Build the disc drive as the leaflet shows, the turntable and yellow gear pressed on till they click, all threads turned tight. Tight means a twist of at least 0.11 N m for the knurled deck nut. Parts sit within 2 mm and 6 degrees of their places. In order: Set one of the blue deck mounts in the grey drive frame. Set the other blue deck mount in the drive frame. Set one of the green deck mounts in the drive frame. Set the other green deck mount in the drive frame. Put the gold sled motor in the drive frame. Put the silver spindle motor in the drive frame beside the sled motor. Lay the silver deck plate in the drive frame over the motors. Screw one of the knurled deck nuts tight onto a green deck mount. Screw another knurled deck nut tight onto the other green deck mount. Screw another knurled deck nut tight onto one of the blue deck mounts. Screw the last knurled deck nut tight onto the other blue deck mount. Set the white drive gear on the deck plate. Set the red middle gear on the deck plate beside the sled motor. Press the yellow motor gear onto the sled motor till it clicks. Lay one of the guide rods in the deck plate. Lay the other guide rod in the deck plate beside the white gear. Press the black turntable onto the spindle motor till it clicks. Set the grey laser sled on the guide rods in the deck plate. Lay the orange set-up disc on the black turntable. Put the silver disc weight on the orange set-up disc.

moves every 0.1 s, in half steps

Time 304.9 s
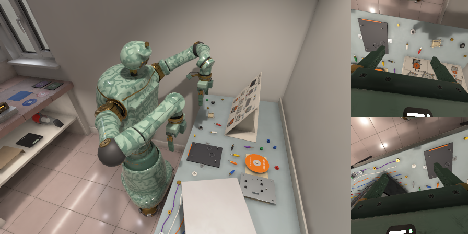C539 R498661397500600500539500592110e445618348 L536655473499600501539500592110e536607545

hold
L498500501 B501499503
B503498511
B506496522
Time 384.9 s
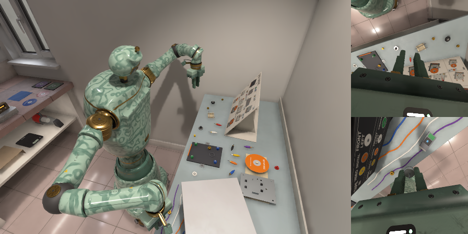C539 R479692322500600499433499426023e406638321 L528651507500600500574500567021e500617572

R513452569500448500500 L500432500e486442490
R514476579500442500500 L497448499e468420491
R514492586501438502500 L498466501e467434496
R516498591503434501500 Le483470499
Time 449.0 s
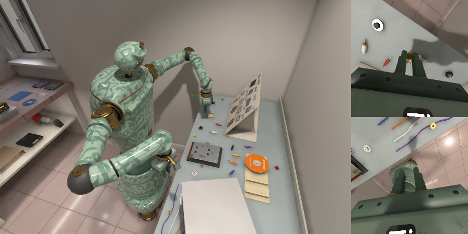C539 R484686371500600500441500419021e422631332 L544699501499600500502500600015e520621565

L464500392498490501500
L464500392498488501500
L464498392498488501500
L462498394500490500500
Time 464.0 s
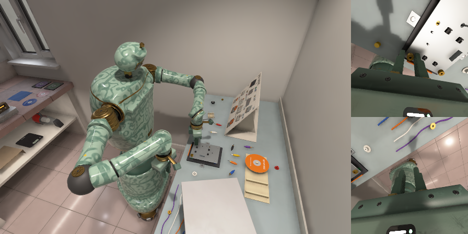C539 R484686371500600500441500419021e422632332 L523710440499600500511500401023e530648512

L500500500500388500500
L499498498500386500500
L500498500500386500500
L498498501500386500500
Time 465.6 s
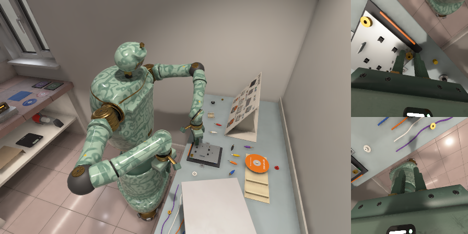C539 R484686371500600500441500419021e422632332 L523710440500600500470500595023e529622504

L500498500500480500500
L500498500500562500500
L500500500500604500500
L501500502500614500500
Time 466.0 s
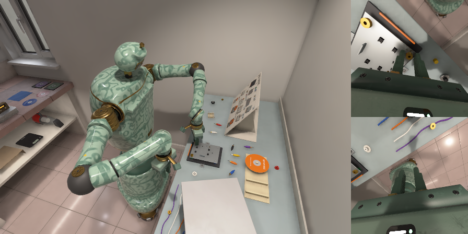C539 R484686371500600500441500419021e422632332 L523710440500600500493500600023e529624505

L498500501500614500500
L499500503501614497500
L499500503501614497500
L499500503500614500500
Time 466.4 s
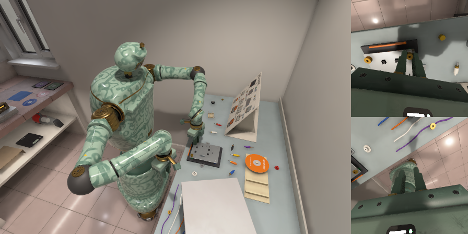C539 R484686371500600500441500419021e422632332 L523710439500600499570500572014e530631508

L499500504500612500500
L499500504502612499500
L499500504502614499500
L501502504501614497500
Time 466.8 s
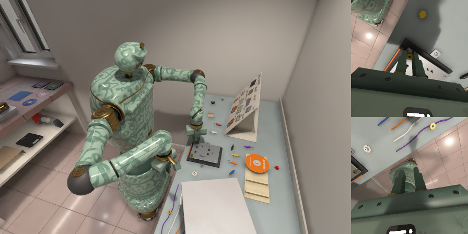C539 R484686371500600500441500419021e422632332 L523710439499600499600501497014e531638510

L501502504501614497492
L502502506502614499500
L502502506502614499500
L502502506501612497500
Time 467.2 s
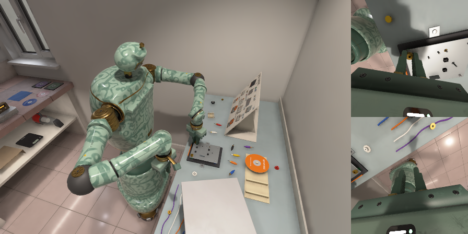C539 R484686371500600500441500419021e422632332 L522710439499600499565500424014e531644511

L502502506499612498500
L502502506499614498500
L502502506501614497500
L502502506501614497500e492534502
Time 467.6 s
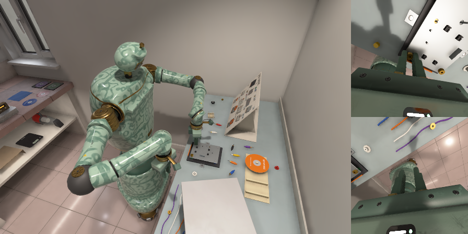C539 R484686371500600500441500419021e422632332 L522710439498600499487499401014e530649512

L501502504499614498500
L501502504500612500500
L501502504500612500500
L501502504499614498500
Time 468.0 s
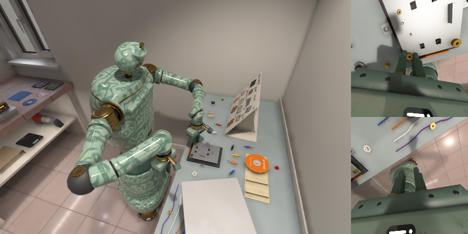C539 R484686371500600500441500419021e422631332 L522710439498600500418499443014e528656512

L501502504499614498500
L501502504502614499500
L501504504502614499500
L501504504502606499500
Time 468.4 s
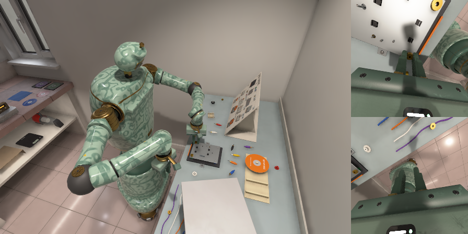C539 R484686371500600500441500419021e422631332 L523710439499600500403499523014e527660512

L501504504500566500500
L501504504500526500500
hold
hold
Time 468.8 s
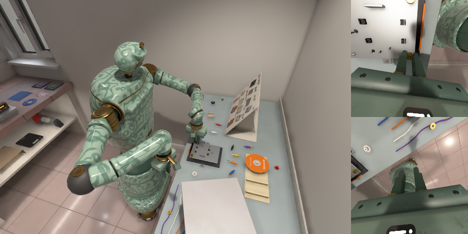C539 R484686371500600500441500419021e422631332 L523710439499600500414499551014e526662512

L501500502500500500500
hold
hold
hold
L500500500500500500500
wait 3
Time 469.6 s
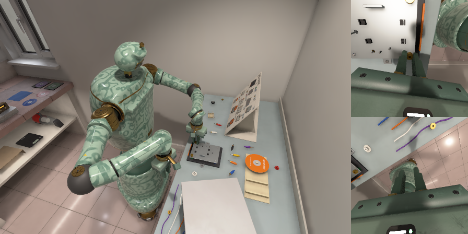C539 R484686371500600500441500419021e422631332 L523710439499600500414499552014e526662511

L501500502500490500510
L501500502502450499509
L501502504502410499500
L499502503500390500500
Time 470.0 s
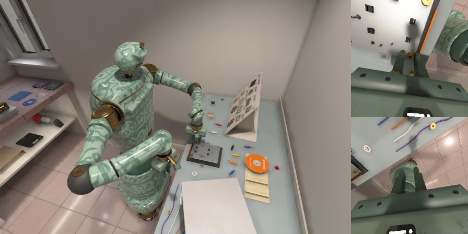C539 R484686371500600500441500419021e422631332 L523710440499600501402499520023e527660512

L499500503500386500500
L498498501500386500500
L500498500500386500500
L498498501500386500500
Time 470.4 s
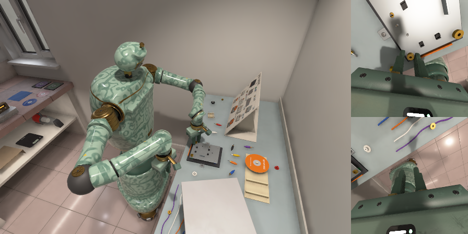C539 R484686371500600500441500419021e422631332 L523710440499600501419499441023e529654512

L498500501500386500500
L497498499500388500500
L500498500500388500500
L500498500500386500500
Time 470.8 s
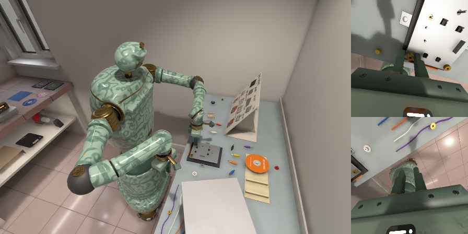C539 R484686371500600500441500419021e422631332 L523710440499600500489500401023e530648512

L500498500500386500500
L498498501500386500500
L498500501500388500500
L500498500500388500500
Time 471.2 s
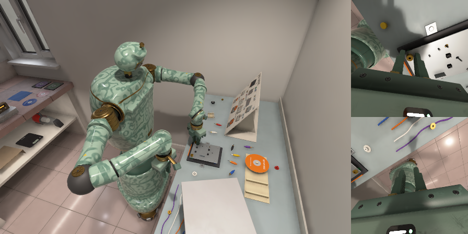C539 R484686371500600500441500419021e422631332 L523710440499600500567501426023e531643511

L499498498500386500500
L497498499500386500500
L498498501500386500500
L501498502498386501500
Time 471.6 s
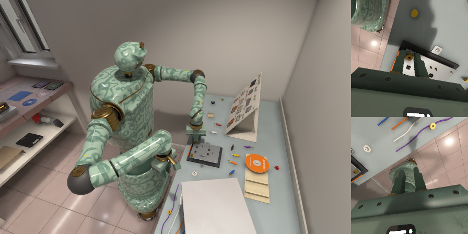C539 R484686371500600500441500419021e422631332 L523710440500600500600500500023e531636510

L501500502498388501500
L500500500501388502500
L497498499501386502500
L497498499500386500500
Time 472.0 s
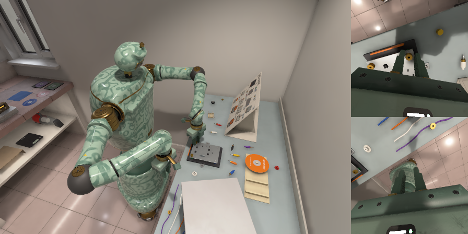C539 R484686371500600500441500419021e422631332 L523710440499600500567500574023e530630508

L498498501500388500500
L499498503500388500500
L500498500500386500500
L500498500498386501500
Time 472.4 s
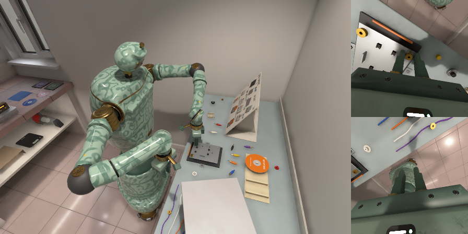C539 R484686371500600500441500419021e422631332 L523710440500600500491500600023e529623505

L498500501498402501486
L499500503500480500500
L499498503500564500500
L499498503500606500500
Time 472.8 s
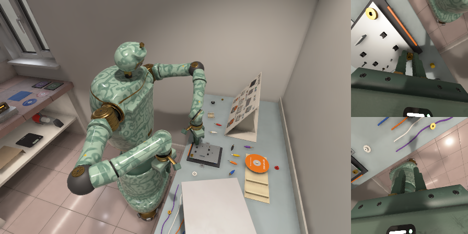C539 R484686371500600500441500419021e422632332 L523710440500600500473500596014e529622504

L499500503500614500500
L499500503500614500500
L499500503500614500500
L499500503501614497500
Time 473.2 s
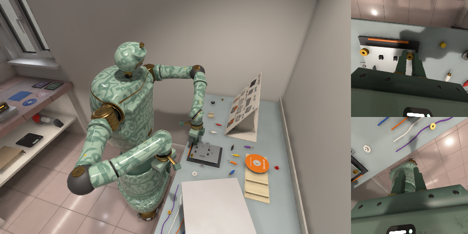C539 R484686371500600500441500419021e422631332 L523710439499600499552501585014e530629507

L499500503499614498500
L499500504500616500500
L499500504502616499500
L499500504502614499500
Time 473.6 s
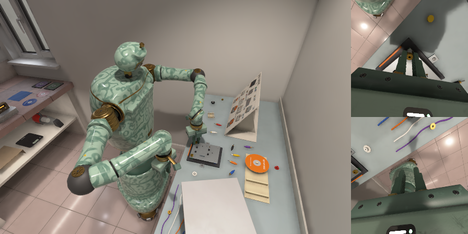C539 R484686371500600500441500419021e422631332 L523710439499600499598501518014e531636510

L501500504502614499500
L501500504499614498492
L501500504499614498500
L502500506501614497500
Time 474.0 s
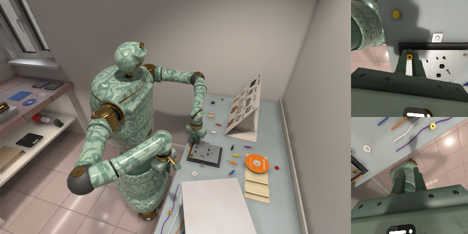C539 R484686371500600500441500419021e422631332 L522710439498600499580501440014e531642511

L502502506501614497500
L502502506501614497500
L502502506499616498500
L502502506499616498500
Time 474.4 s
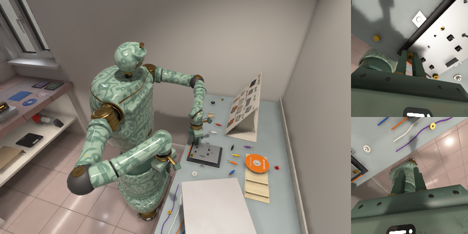C539 R484686371500600500441500419021e422631332 L522710439498600499508500400014e530648512

L502502506499614498500
L501502504501614497500
L501502504501614497500e492534501
L501502504500614500500
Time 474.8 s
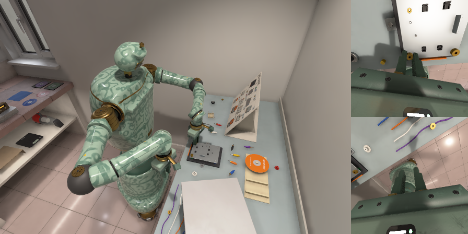C539 R484686371500600500441500419021e422631332 L522710439499600500432499427014e529653512

L501502504500614500500
L501502504500614500500
L501502504500614500500
L501502504500616500500
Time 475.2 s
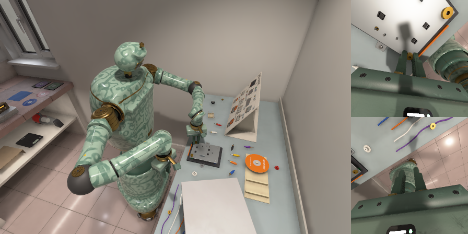C539 R484686371500600500441500419021e422631332 L522710439499600500400499501014e527659512

L501502504500608500500
L501502504500568500500
L501502504500526500500
hold
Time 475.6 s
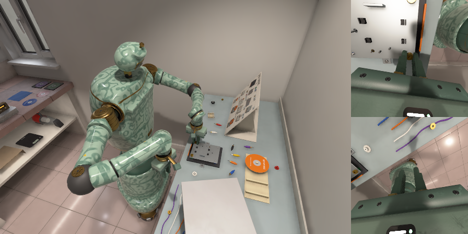C539 R484686371500600500441500419021e422631332 L523710439499600500414499550014e526662512

hold
L501500502
hold
hold
hold
L500500500
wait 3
L501500502500492500510
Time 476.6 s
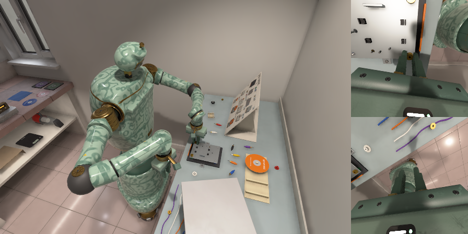C539 R484686371500600500441500419021e422631332 L523710439499600500413499550014e526662511

L501500502500454500509
L499502504500412500500
L499502504500390500500
L501502502500386500500
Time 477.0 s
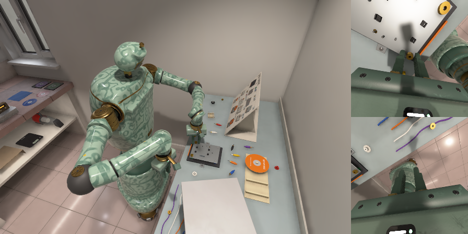C539 R484686371500600500441500419021e422631332 L523710440499600500401499489023e527658512

L501502502500386500500
L500502500500386500500
L498502501501386502500
L498502501501388502500
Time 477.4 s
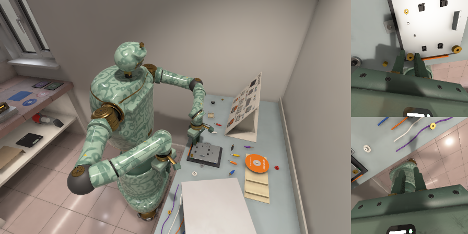C539 R484686371500600500441500419021e422631332 L523710440499600500442499419022e529653512

L498502501500388500500
L499502503500386500500
L497500503501386502500
L497500499501386502500
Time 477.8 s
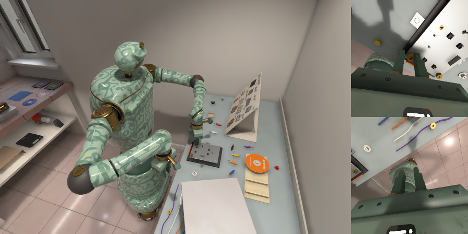C539 R484686371500600500441500419021e422631332 L523710440498600500521500402023e530647512

L497500497500386500500
L500500500500386500500
L501500502500386500500
L498500501500388500500
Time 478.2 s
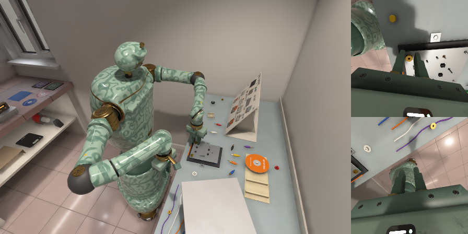C539 R484686371500600500441500419021e422631332 L523710440499600500581500441023e531641511

L497500499500388500500
L497500497498386501500
L497500497498386501500
L497500497501386502500
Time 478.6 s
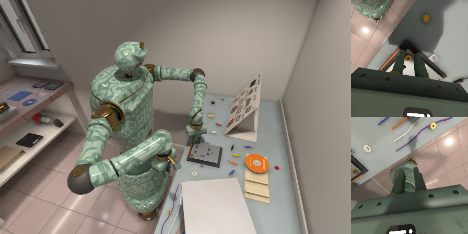C539 R484686371500600500441500419021e422631332 L523710440500600499595501530022e531635510

L497500499501386502500
L499500498500388500500
L498500501500388500500
L499500503500386500500
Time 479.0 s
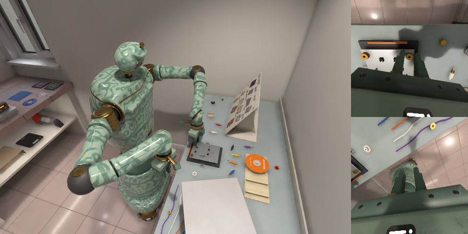C539 R484686371500600500441500419021e422631332 L523711440500600500542500591023e530629507

L498500501500386500500
L498500501500402500486
L500500500500478500500
L497500499498562501500
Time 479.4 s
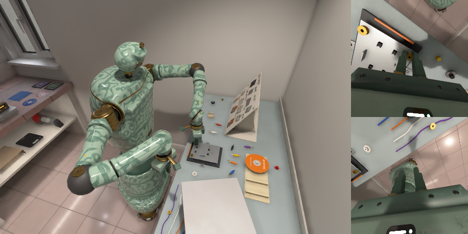C539 R484686371500600500441500419021e422631332 L523710440500600500504500600014e529624505

L499500503500606500500
L499500503500616500500
L501500502499618498500
L501502502499618498500
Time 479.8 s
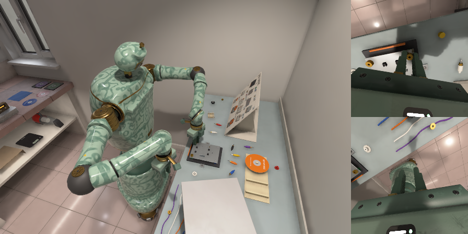C539 R484686371500600500441500419021e422631332 L523710439500600499576501565014e530631508

L501502502500616500500
L501502504500614500500
L501502504500616500500
L501502504499612498500
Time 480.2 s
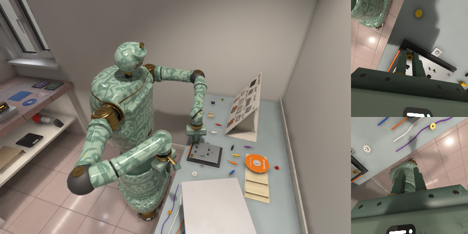C539 R484686371500600500441500419021e422631332 L522710439499600499599501488014e531637510

L501502504499586498500
L501502504500556500500
L501502504500542500500
L501502504500540500500
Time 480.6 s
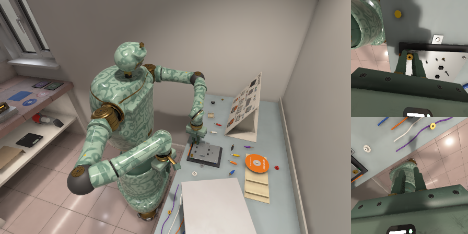C539 R484686371500600500441500419021e422631332 L522710439499600499586501449014e531641511

L501502504500540500500
L501502504500540500500
L501502504499540498500
L501502504499540498500
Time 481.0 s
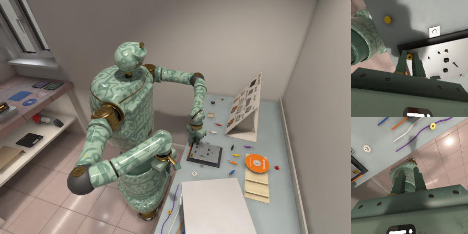C539 R484686371500600500441500419021e422631332 L522710439499600499569500427014e531643511

L501502504500540500500
L501502504500540500500
L501502504500540500500
L501502504500544500500
